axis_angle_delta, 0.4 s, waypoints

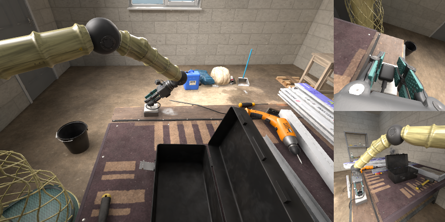R 835 -276 92, -55 55 -63, 71 70 -1, 35. Camera 257 -936 654, 60 53 -59, 67 -74 1

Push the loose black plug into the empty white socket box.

position: -0.1 0.1 -1.3; rotation: 0.43 0.88 0.19 0.3; gripper: 0.1
